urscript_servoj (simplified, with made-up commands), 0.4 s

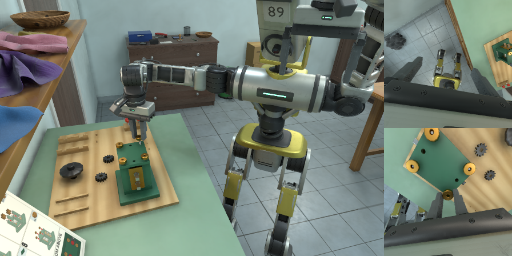R joints 91 83 -73 114 -83 106 -154, 349 -389 1006, 0 0 -100, 10 -100 1, 24. L joints 160 4 -140 58 -17 109 -148, 392 94 1305, 0 0 -100, 0 -100 0, 110. Torso joints 373. Base. Camera 969 80 1486, -78 -35 -51, -40 91 0
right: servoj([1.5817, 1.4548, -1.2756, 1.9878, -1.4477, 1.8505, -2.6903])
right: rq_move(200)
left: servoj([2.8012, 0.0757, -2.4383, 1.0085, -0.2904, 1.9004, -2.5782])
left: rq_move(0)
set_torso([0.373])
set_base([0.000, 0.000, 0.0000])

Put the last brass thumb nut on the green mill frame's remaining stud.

right: servoj([1.5669, 1.4604, -1.2831, 1.9974, -1.4562, 1.8303, -2.6876])
right: rq_move(253)
set_base([0.000, 0.000, -0.0002])
